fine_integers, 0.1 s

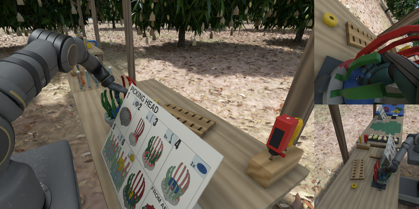R 416 423 110, -4 -8 -100, 88 -48 0, 11, tips 12 29 105, 20 52 106, 6 52 105. Base. Camera 210 -277 479, 43 78 -46, 87 -49 0
41609,42271,11045,26565,15827,-1168,1063,1225,2907,10468,2003,5245,10565,559,5215,10525,0,0,0

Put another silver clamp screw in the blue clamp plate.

41524,42163,15177,26561,15833,-1164,2501,1225,2007,10469,2003,5845,10565,559,5915,10525,-3,17,0
